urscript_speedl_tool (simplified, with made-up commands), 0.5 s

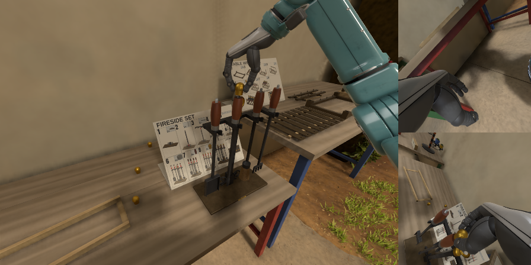R 107 118 441, 3 100 4, -86 0 51, 19, tips 15 27 124, 22 61 125, 4 62 125. L -389 716 -259, 0 100 0, 27 0 -96, 49, tips 15 -15 124, 21 -79 126, 4 -79 125. Base. Head -15 31. Camera 1199, 0 51 86, 100 0 0

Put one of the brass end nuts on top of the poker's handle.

right: speedl(in_tool([0.000, 0.000, 0.010, 0.00, 0.00, 0.02]), a=5)
right: rq_move(245)
right: set_thumb([0.000, 0.000, 0.000])
right: set_index([0.000, 0.000, 0.000])
right: set_middle([0.000, 0.000, 0.000])
left: speedl(in_tool([0.000, 0.000, 0.000, 0.00, 0.00, 0.00]), a=5)
left: rq_move(124)
left: set_thumb([0.000, 0.000, 0.000])
left: set_index([0.000, 0.000, 0.000])
left: set_middle([0.000, 0.000, 0.000])
set_base([0.000, 0.000, 0.000])
set_head([0.00, 0.00])
